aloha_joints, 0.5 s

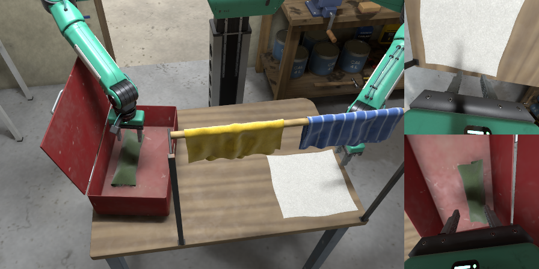R joints 88 73 -119 106 -103 62 47, 478 -471 137, 0 -6 -100, -17 -98 6, 60. L joints 84 36 -118 82 88 -58 -42, 631 253 96, 1 1 -100, -100 0 -1, 44. Torso joints 808. Base. Camera 1288 -324 1091, -63 9 -77, 14 99 0
[1.465, 0.627, -2.064, 1.438, 1.535, -1.012, -0.725, 0.40, 1.536, 1.272, -2.083, 1.846, -1.804, 1.090, 0.822, 0.54, 0.808, 0.000, 0.000, 0.000]

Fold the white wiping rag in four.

[1.465, 0.627, -2.064, 1.437, 1.535, -1.012, -0.725, 0.40, 1.588, 1.310, -2.020, 1.903, -1.717, 1.156, 0.793, 0.54, 0.808, 0.000, 0.000, 0.000]
